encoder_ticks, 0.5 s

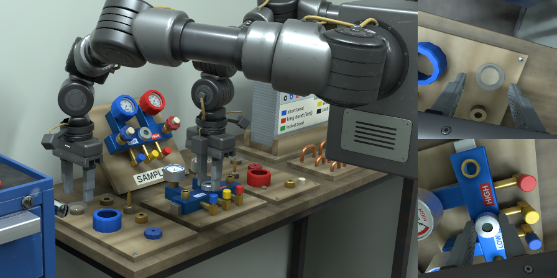R joints 93 -5 -111 89 -69 4 104, 472 22 48, 0 0 -100, -98 18 0, 32. L joints 96 16 -125 61 -62 21 41, 649 252 49, 0 0 -100, 99 -13 0, 58. Torso joints 678. Base. Camera -340 1237 595, 53 -79 -29, -82 -57 4
3112,1990,790,3057,1262,2092,3232,32,3137,2232,621,2738,1342,2285,2511,58,678,0,0,2048

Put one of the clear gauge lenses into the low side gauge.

3085,1997,834,3046,1214,2069,3828,22,3140,2232,616,2742,1346,2288,2515,58,678,0,0,2048
